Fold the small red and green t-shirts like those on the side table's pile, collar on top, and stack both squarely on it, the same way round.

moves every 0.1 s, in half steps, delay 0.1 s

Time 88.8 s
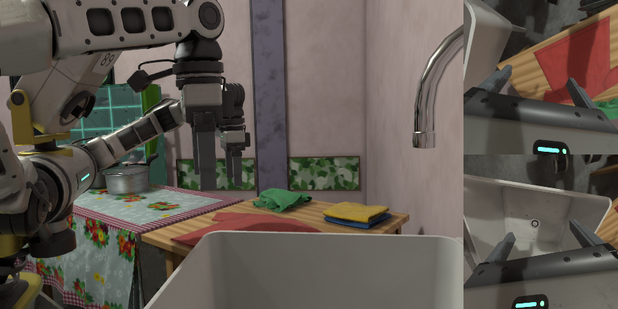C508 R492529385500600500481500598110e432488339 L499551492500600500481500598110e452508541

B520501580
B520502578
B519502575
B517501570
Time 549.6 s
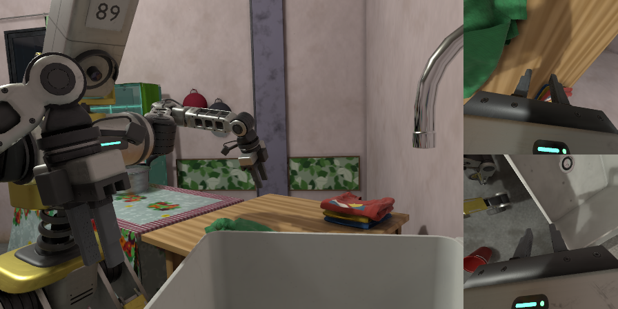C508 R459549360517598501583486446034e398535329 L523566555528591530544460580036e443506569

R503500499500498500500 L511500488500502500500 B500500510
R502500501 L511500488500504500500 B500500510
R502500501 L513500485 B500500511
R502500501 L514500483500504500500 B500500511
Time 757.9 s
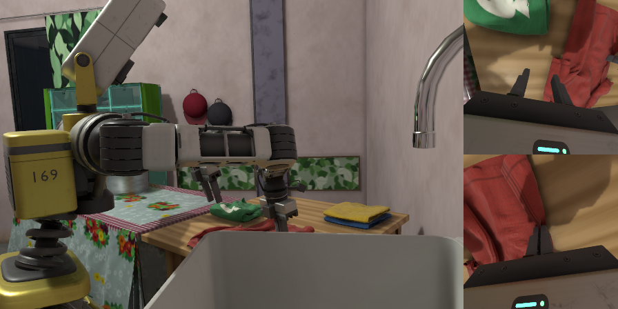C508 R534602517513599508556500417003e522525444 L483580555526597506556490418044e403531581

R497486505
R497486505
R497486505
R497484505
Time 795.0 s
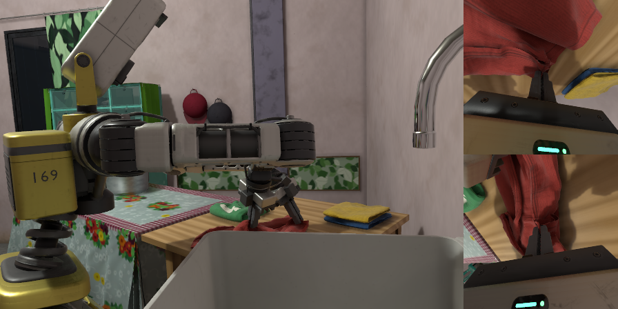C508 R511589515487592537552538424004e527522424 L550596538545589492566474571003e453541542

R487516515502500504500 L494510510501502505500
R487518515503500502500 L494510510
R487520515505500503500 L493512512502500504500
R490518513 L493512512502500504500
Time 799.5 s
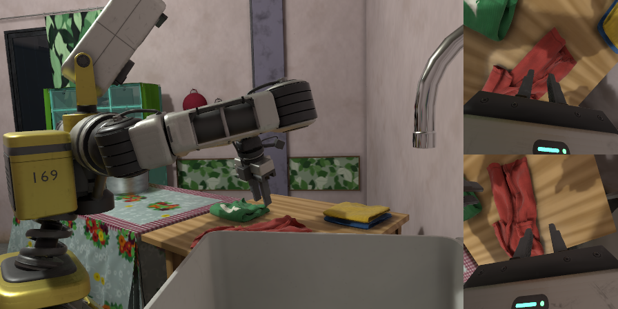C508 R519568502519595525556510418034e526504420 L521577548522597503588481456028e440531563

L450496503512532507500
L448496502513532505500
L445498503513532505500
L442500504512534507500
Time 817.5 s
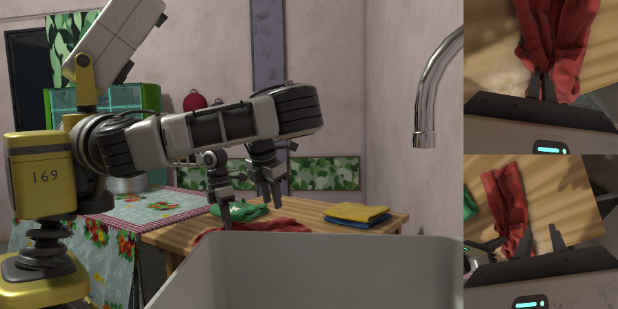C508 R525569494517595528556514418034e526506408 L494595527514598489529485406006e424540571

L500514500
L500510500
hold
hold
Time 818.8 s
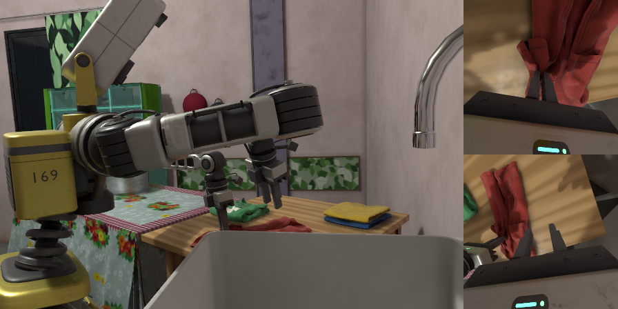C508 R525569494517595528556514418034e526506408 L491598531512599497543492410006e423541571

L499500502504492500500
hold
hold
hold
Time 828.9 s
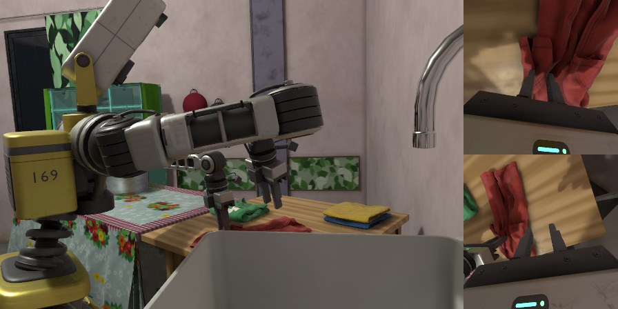C508 R525569494517595528556514418034e526506408 L491598532511599501548495412025e424541571

L501480503
L500468504
L501458505499500502500e503474506
L502456508
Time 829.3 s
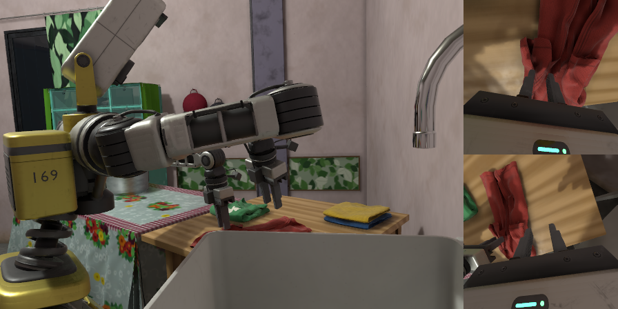C508 R525569494516595528556514418034e526506408 L491594532512599501548495412025e424539572

L502462508500500500503
L501470510503498499500
L504476514503494499505
L504480516503492499500
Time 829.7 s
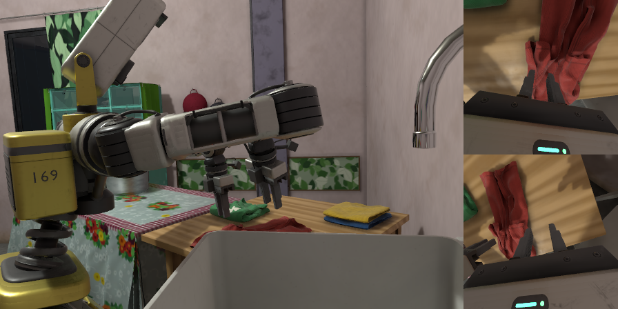C508 R525569494517595528556514418034e526506408 L491585534512599502549496413025e425534573

L504484521504494500508
L507486525505494499500
L507486527505494499503
L508490530505494499500
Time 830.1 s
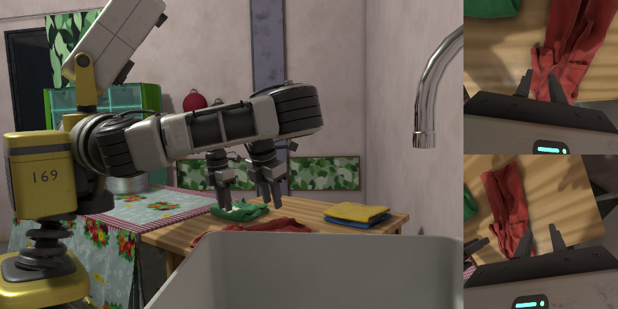C508 R525569494517595528556514418034e526506408 L492582538512599505553498415033e424532573

L507494527504494500500
L504496516503496499500
L501498505
hold
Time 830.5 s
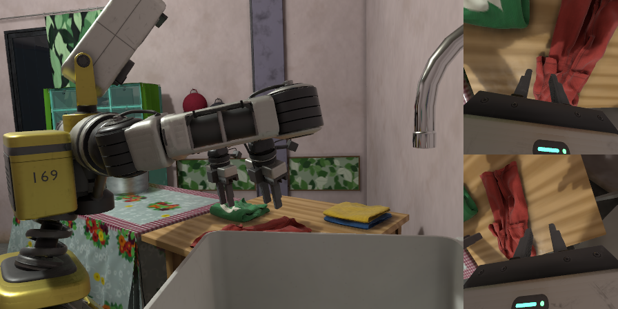C508 R525569494517595528556514418034e526506408 L494580544512599508556500417036e424531574

hold
L502514504499500502497
L505528507498500503496
L505534507498500503500
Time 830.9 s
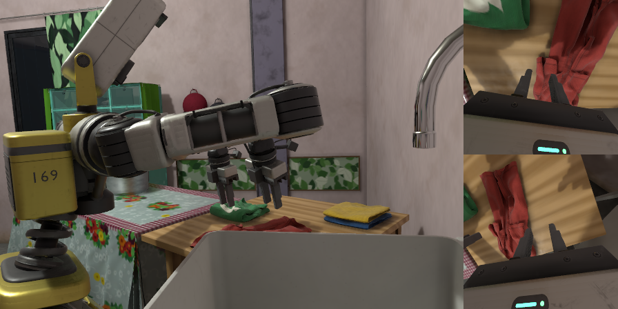C508 R525569494517595528556514418034e526506408 L494581544512599508556500417032e424531574

L503532506498500503500
L502530504498500503500
L502528504498500503500
L501526503
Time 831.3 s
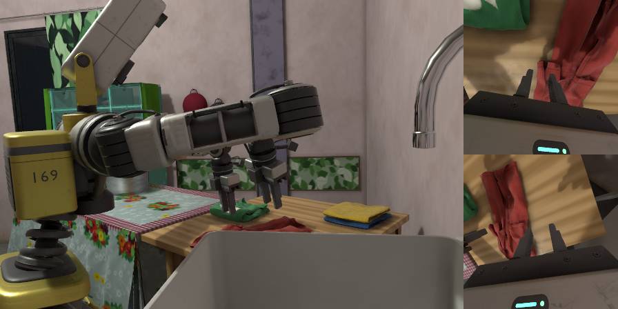C508 R525569494517595528556514418034e526506408 L495588546509599507556501417032e425534573

L502524501
L502524501
L500524500
L500522500
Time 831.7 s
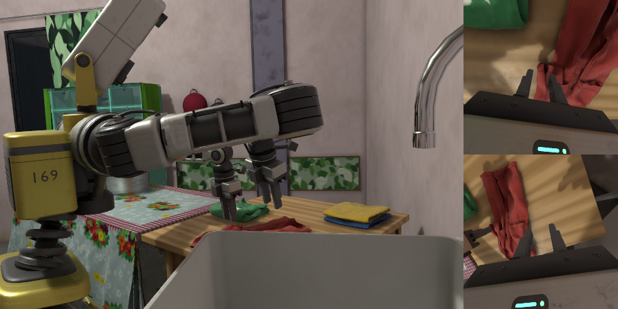C508 R525569494517595528556514418034e526506408 L495594546508599506556501417032e425537572

L502520501
L502518501
L500516500
L500510500
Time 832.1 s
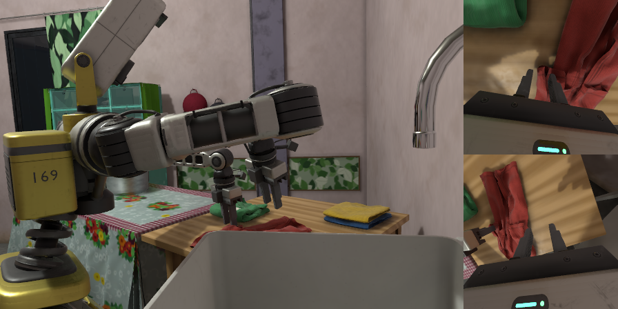C508 R525569494517595528556514418034e526506408 L495598546508599506556501417032e425539571

hold
hold
L499494502500500500497
L498490503500500500496
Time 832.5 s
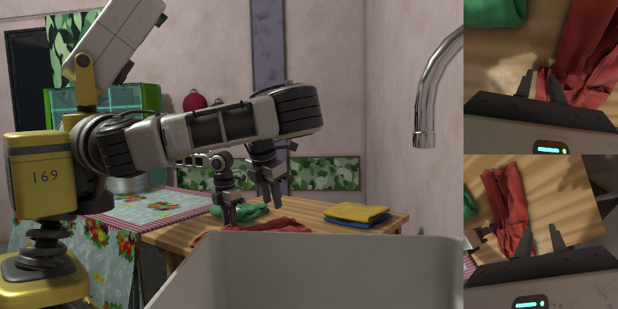C508 R525569494517595528556514418034e526506408 L495599546508599506556501417032e425539571

L500490504
L500494504
L498500503
L498504503
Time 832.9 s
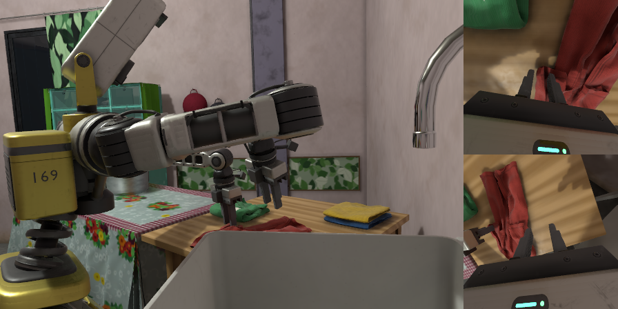C508 R525569494516595528556514418034e526506408 L495598547508599506556501417028e424539572

L499510502
L499514502
hold
L501502498500500500496
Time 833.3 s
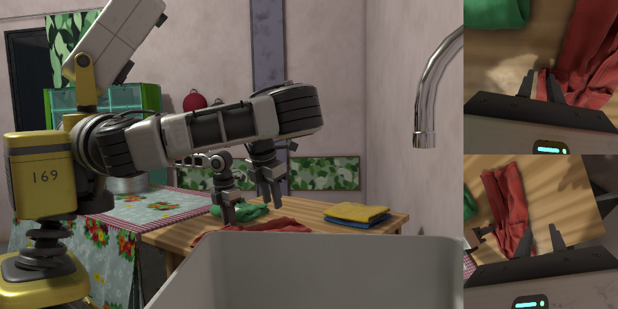C508 R525569494517595528556514418034e526506408 L495600547508599506556501417028e424539572

hold
L501500498500500500495
L501500498
L502500497500500500495
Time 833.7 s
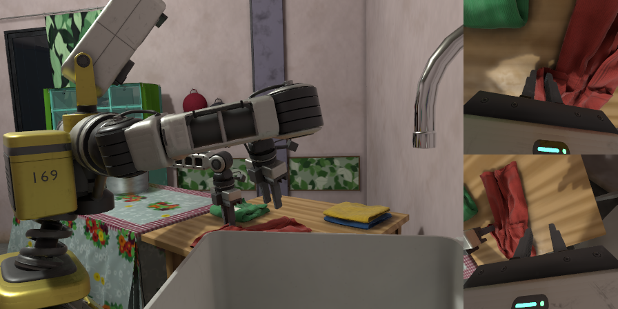C508 R525569494517595528556514418034e526506408 L495600547508599506556500417019e424539572

L502500497
L502500497
hold
hold
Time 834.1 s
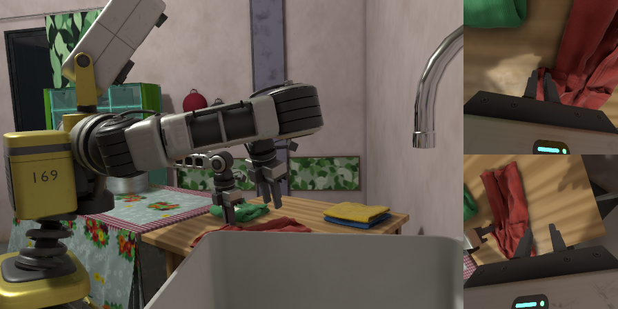C508 R525569494517595528556514418034e526506408 L495600546508599506556500417014e424540571

L500500500500500500493
L500500500500500500493
L500500500500500500495
hold
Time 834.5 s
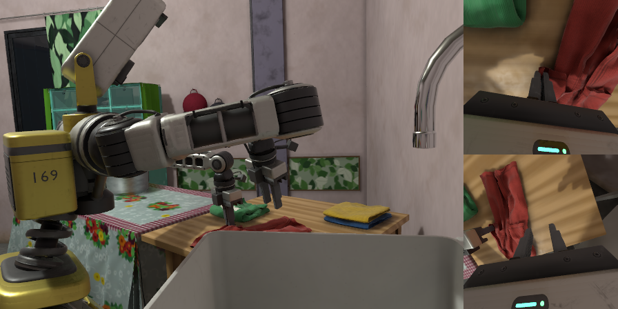C508 R525569494517595528556514418034e526506408 L495600546508599506556501417002e425540571

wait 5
L496492502
L494482503
L493476505
L493476505
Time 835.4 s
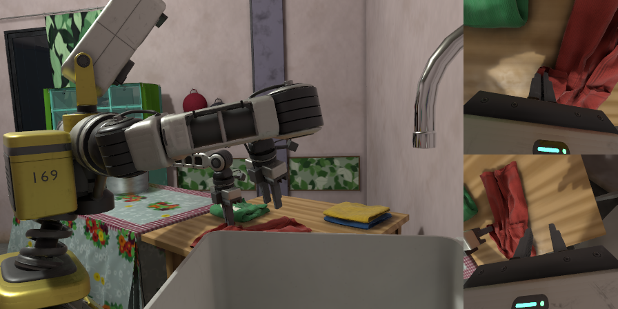C508 R525569494517595528556514418034e526506408 L495598547508599506556501417002e424539572

L492478507
L491478504499500502500
L491478504
L493478505
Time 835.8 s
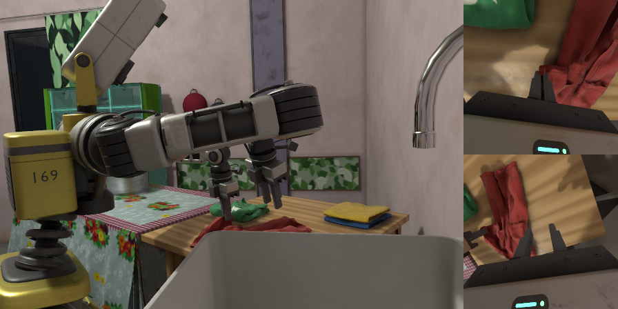C508 R525569494517595528556514418034e526506408 L493593548508599506556500417002e422537573

L495486504
hold
hold
hold
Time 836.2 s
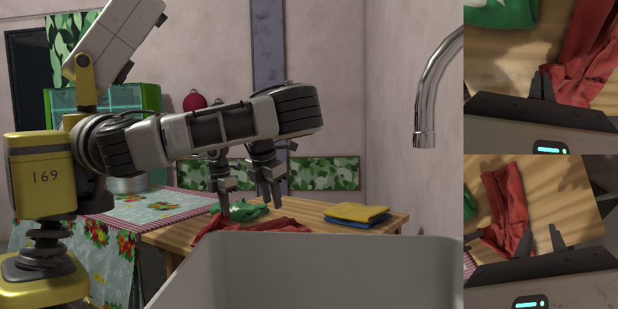C508 R525569494517595528556514418034e526506408 L492590549508600506556500417002e421535574

hold
hold
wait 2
R491506511499500502500 L492502502498500499500
R484512523498500503500 L484502504496500495500e475496511
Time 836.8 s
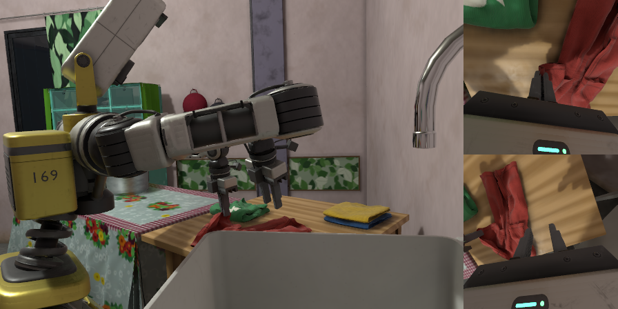C508 R525569494516595528556515418034e526506408 L492590549508600506556500417002e421535574

R480516530495500504500 L480502507494500494500
R479516529495500504500 L480502507495500497500
R479516529495500504500 L481504505495500497500
R480514530495498504497 L481502505495500497500
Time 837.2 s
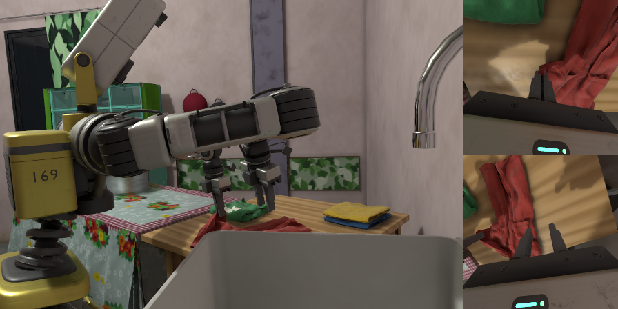C508 R520572501513596525555514418034e527507418 L487591550511599501556495417002e414535577

R480516530495498504500 L480502507495500497500
R480516527495500504500 L480502507495500497500
R480514527496500502500e495500536 L481504505493500496500
R480514530496498502500e493500540 L481502505493500496500
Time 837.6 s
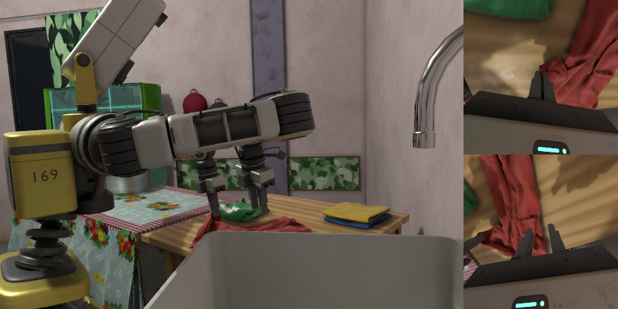C508 R516575507510597521555512418031e526509425 L483591551514599498556491418002e409535578

R480516530495498504500 L480502507495500497500
R481516528495500504500 L482502508495500497500
R481514528497500505500 L481504505495500497500
R480514527497500505500 L481504505495500497500
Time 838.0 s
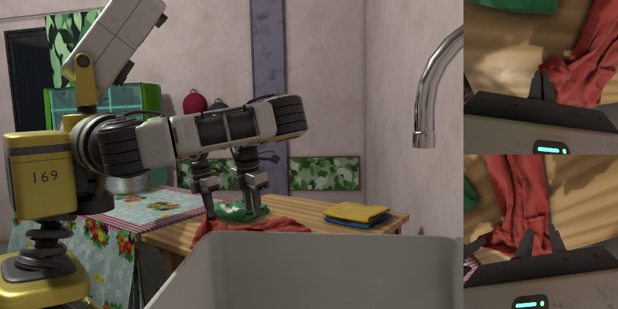C508 R511579514507598518556511418031e525510436 L478592553516598493556485418002e401536580

R480516527496500502500 L481502505494500494500
R479516529496498502500 L480502507494500494500
R480516530495498504500 L480502507495500497500
R482514527495500504500 L483502506495500497500
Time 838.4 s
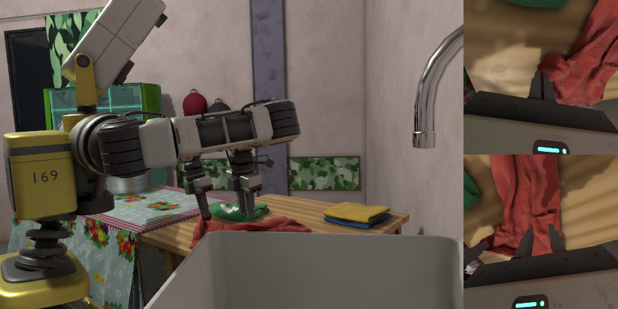C508 R507583520504599515556510418031e522513444 L474592554520598489555480419002e394536581

R488508516
hold
L498500499
hold
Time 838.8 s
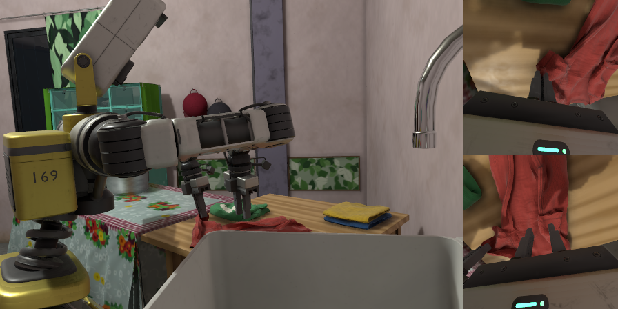C508 R505584523503599513556510418031e521514447 L473592555521597488555478419002e392535581

hold
R500500500
hold
hold
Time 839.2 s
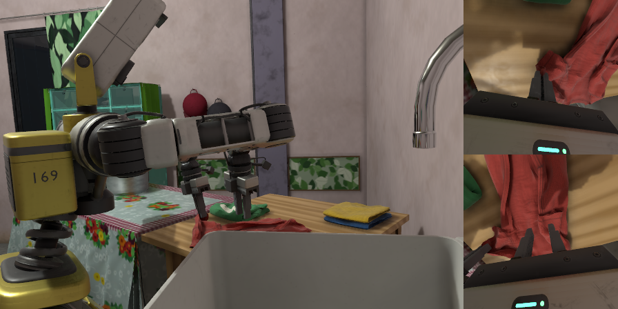C508 R505584523503599514556510418031e521514447 L473593555521597488555479419002e392535581

hold
R499512502497500498500
R498524503493500496500
R497530505493500496500
R498528503494500494500
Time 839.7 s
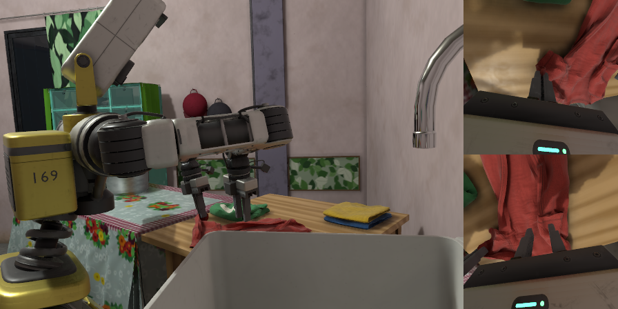C508 R505587523505599511556506417031e520515449 L473593555520597488555479419002e392535581

R497526501494500494500
R499524502493500496500
R499522502495500497500
R500522500
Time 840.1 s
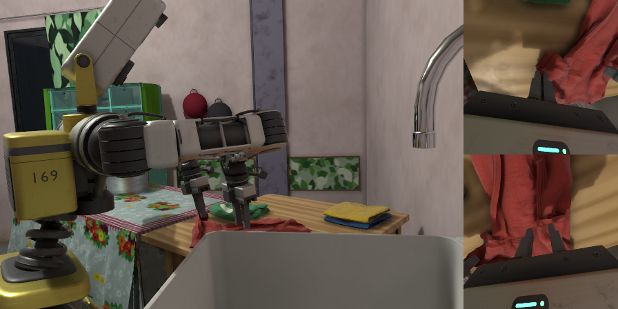C508 R505592524508600506556500417031e518517453 L473593555520597488555479419002e392535581

R500520500
R500520500
R500518500
R500516500
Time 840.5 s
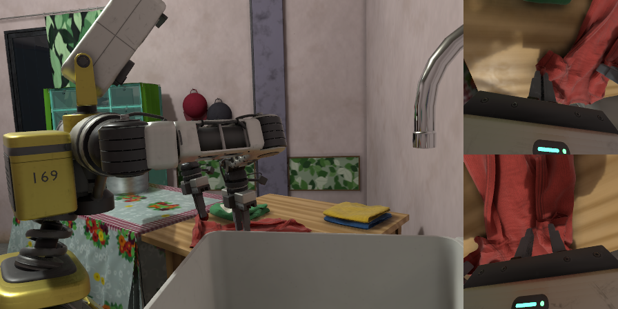C508 R505597524508600505556500417031e517520454 L473593555521597488555479419002e392535581

R500510500
hold
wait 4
R501500498500500500494
hold
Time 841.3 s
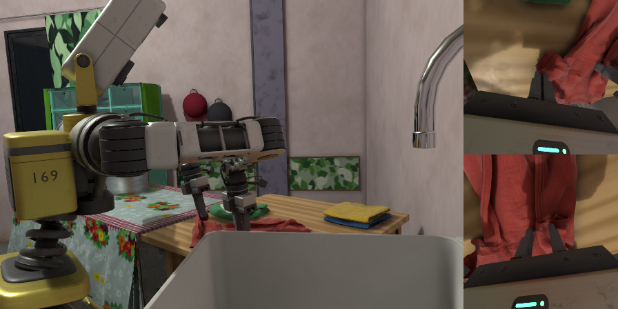C508 R505599524508599506556500417031e517521454 L473593555521597488555479419002e392535581

R501500498500500500495
R501500498
R502500497500500500495
hold
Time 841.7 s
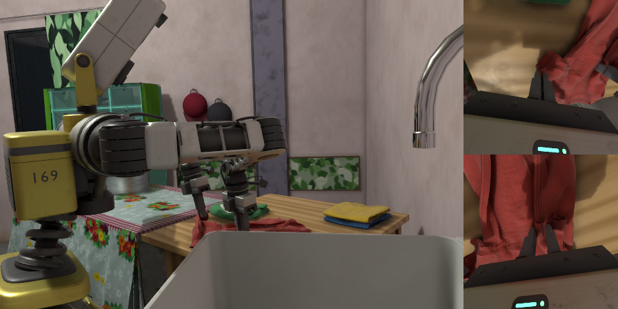C508 R505599523508600506556500417019e517521454 L473593555521597488555479419002e392535581

R502500497
R501500498500500500493
R501500498500500500493
R500500500500500500495
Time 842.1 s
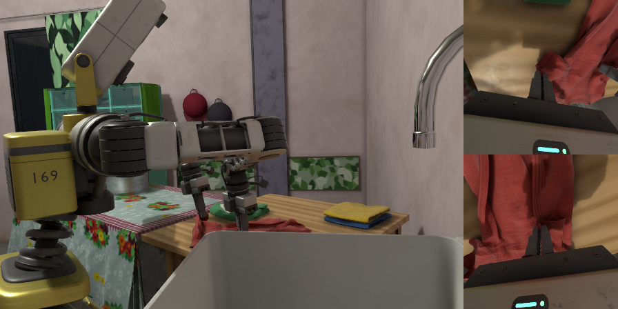C508 R505599523508599506556500417004e518521453 L473593555521597488555479419002e392535581

hold
hold
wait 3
R497492501503500502500
R493482500507500504500
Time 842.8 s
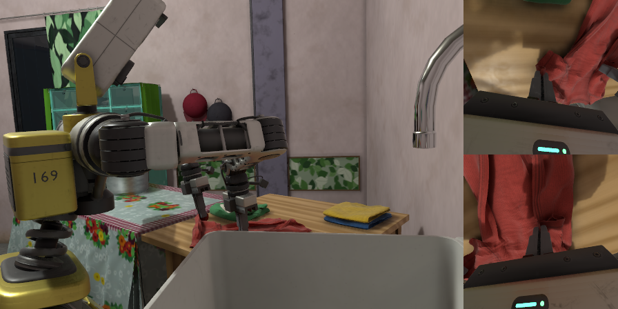C508 R505599523508599506556500417003e518521453 L473593555521597488555479419002e392535581

R491478499509500505500
R490480501508500507500
R492480502508500507500
R490480501508498507500
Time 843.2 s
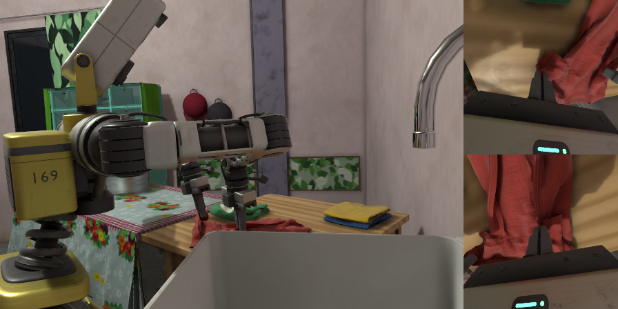C508 R503594523504599512556508417003e520519450 L473593555521597488555479419002e392535581

R491480499509500505500
R493482500509500505500
R495488501
hold
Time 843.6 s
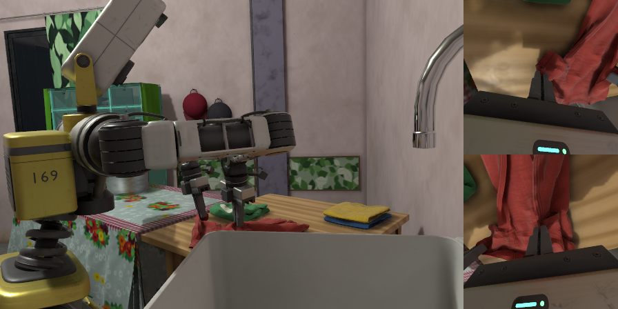C508 R502590523500598518556515418003e521518446 L473593555521597488555479419002e392535581

hold
hold
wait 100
R502506501
R502514501
